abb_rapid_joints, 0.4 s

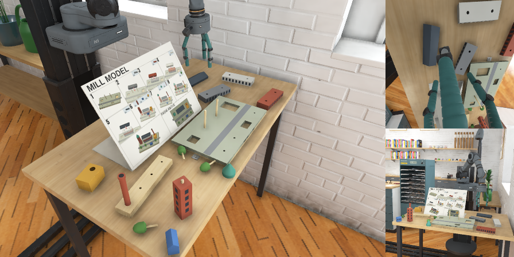R joints 1 -47 35 114 -13 31 -91, 480 252 133, 8 2 -100, 72 69 7, 103. Torso joints 838. Base. Camera 1066 -731 650, -43 67 -61, 84 54 0
MoveAbsJ [1.1,-47.1,35.4,113.6,-12.9,31.3,-91.3], vmax, fine, tool0;
g_MoveTo 103.0;
Set_torso [838.2];
Set_base [0.0,0.0,0.0];

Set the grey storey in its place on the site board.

MoveAbsJ [0.6,-41.7,39.4,107.7,-11.9,34.4,-81.0], vmax, fine, tool0;
